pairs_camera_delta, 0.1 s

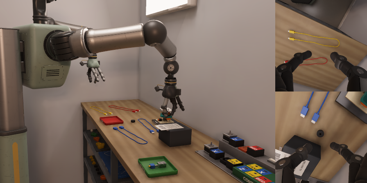R 161 111 1324, -1 98 17, 63 -13 77, 38, tips 0 -28 145, 23 102 129, 0 27 147, -23 99 133. L -302 -75 1768, -1 99 16, -64 -13 75, 39, tips 0 29 145, 23 -102 129, 0 -28 146, -23 -103 129. Base. Camera 431, 2 -99 -16

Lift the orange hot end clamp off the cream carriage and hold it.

R: position x=+1 y=-29 z=+19 rotation rx=-0.4 ry=-7.2 rz=-1.2 grip=+18 thumb thumb_x=+0 thumb_y=-10 thumb_z=+0 index index_x=+0 index_y=+0 index_z=+0 middle middle_x=+0 middle_y=+10 middle_z=+0 ring ring_x=+0 ring_y=+4 ring_z=-4 | L: position x=+1 y=+0 z=+0 grip=+1 thumb thumb_x=+0 thumb_y=+1 thumb_z=+0 index index_x=+0 index_y=+0 index_z=+0 middle middle_x=+0 middle_y=+0 middle_z=+0 ring ring_x=+0 ring_y=+0 ring_z=+0 | base forward=+0 left=+0 turn_left=+0.0
